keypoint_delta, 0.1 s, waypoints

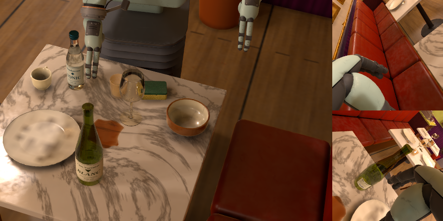R -110 946 1110, 0 100 0, -7 0 -100, 81, tips 13 -10 103, 18 89 104, 3 90 105. L 256 831 1116, 0 100 0, 7 0 100, 81, tips 13 10 103, 18 -89 104, 3 -90 105. Camera 1869, 6 71 71, 100 -8 0

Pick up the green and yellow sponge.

R503502502t500505501i500495501m500495500 L500501498499501500499501500
